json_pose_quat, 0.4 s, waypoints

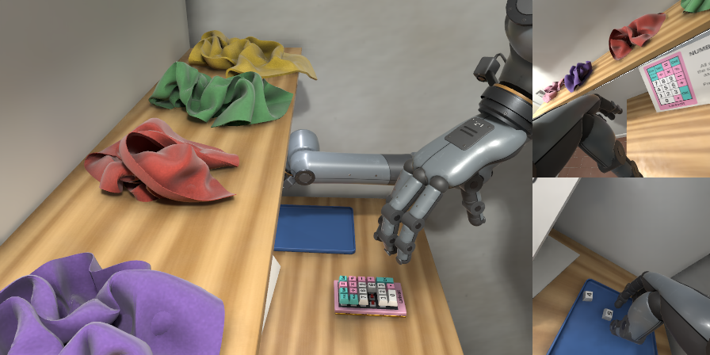R 520 -613 46, 0 0 -100, 77 -64 0, 10, tips 17 28 124, 25 65 125, 6 43 75, -13 40 66. L 500 0 392, 0 0 -100, -100 0 0, 96, tips 17 13 122, 29 -106 123, 6 -107 125, -18 -107 121. Camera 825 399 715, -27 -84 -47, -95 32 -3
{"right": {"position": [0.520, -0.613, 0.046], "rotation": [0.001, 0.905, 0.424, -0.003], "gripper": 0.010, "thumb": [0.017, 0.028, 0.124], "index": [0.025, 0.065, 0.125], "middle": [0.006, 0.043, 0.075], "ring": [-0.013, 0.040, 0.066]}, "left": {"position": [0.500, 0.000, 0.392], "rotation": [0.000, -0.707, 0.707, 0.000], "gripper": 0.096, "thumb": [0.017, 0.013, 0.122], "index": [0.029, -0.106, 0.123], "middle": [0.006, -0.107, 0.125], "ring": [-0.018, -0.107, 0.121]}}

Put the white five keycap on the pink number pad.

{"right": {"position": [0.528, -0.613, 0.029], "rotation": [-0.001, 0.905, 0.425, -0.001], "gripper": 0.011, "middle": [0.006, 0.044, 0.074]}, "left": {"position": [0.500, -0.001, 0.393]}}
